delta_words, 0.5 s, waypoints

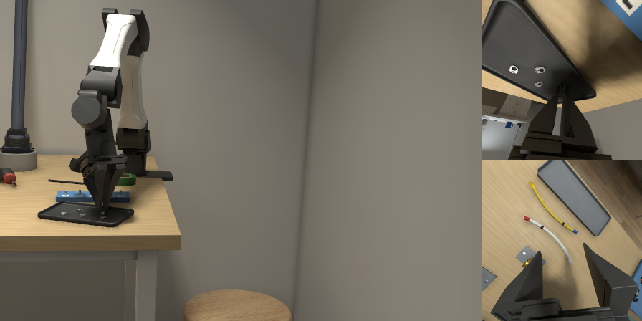R -808 292 1354, 24 83 -50, -41 -38 -83, 75. L -264 387 1336, 22 89 -40, 87 0 49, 9. Camera 404, 1 20 98, 100 -6 0

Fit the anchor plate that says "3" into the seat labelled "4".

L up 17 away 14 tipaway 1 cw 2 close 1
